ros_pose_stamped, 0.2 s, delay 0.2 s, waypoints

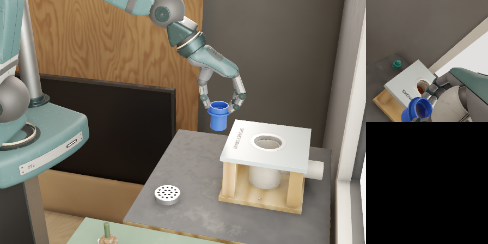R 533 208 194, 0 0 -100, 93 38 -1, 36, tips 15 22 124, 21 72 125, 4 73 125. Camera 997 -630 645, -49 74 -46, 83 55 0
pose: {position: {x: 0.5329, y: 0.2077, z: 0.1935}, orientation: {x: -0.558, y: -0.830, z: 0.002, w: 0.001}}
gripper: {position: 0.0358}
thumb: {thumb_x: 0.0153, thumb_y: 0.0217, thumb_z: 0.1241}
index: {index_x: 0.0210, index_y: 0.0720, index_z: 0.1250}
middle: {middle_x: 0.0037, middle_y: 0.0731, middle_z: 0.1248}

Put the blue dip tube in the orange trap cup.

pose: {position: {x: 0.6159, y: 0.2344, z: 0.1974}, orientation: {x: -0.554, y: -0.832, z: 0.000, w: 0.001}}
gripper: {position: 0.0214}
thumb: {thumb_x: 0.0159, thumb_y: 0.0334, thumb_z: 0.1220}
index: {index_x: 0.0210, index_y: 0.0646, index_z: 0.1240}
middle: {middle_x: 0.0043, middle_y: 0.0698, middle_z: 0.1245}
